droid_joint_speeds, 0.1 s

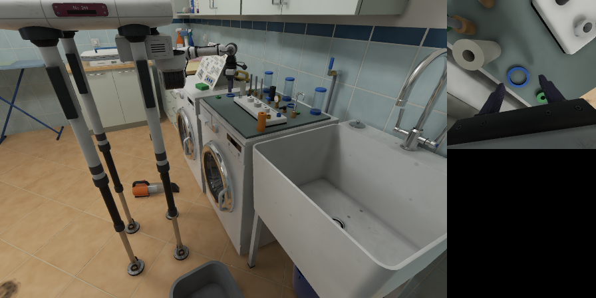R joints -86 95 82 117 -98 -96 -1, 620 198 912, -1 0 -100, -51 -86 1, 70. Torso joints 584. Base. Camera 78 -1023 1307, 31 78 -53, 93 -38 -1

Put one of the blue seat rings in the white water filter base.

[0.00, -0.01, 0.01, 0.00, 0.01, 0.01, 0.00, 0.37, 0.000, 0.000, 0.000, 0.00]
